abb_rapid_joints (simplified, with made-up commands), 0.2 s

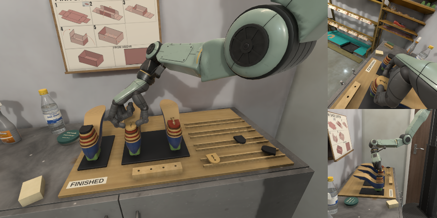R joints -4 28 62 39 -88 -61, 604 178 142, -27 9 -96, 35 94 -1, 19, tips 23 29 130, 23 80 131, 8 54 76, -14 51 67. Torso joints 827. Base. Camera 144 282 423, 80 -41 -43, -47 -88 -5
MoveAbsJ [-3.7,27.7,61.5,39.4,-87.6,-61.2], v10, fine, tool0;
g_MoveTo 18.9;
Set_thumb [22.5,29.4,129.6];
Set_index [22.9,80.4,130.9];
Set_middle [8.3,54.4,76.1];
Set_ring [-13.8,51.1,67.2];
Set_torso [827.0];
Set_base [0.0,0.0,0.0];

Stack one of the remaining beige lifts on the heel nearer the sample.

MoveAbsJ [-3.6,27.6,61.3,39.4,-86.9,-61.1], v20, fine, tool0;
g_MoveTo 3.9;
Set_thumb [22.5,38.1,126.1];
Set_index [24.4,70.4,127.0];
Set_middle [8.3,54.0,76.3];
Set_ring [-13.7,51.2,67.1];
Set_base [0.1,0.0,0.0];
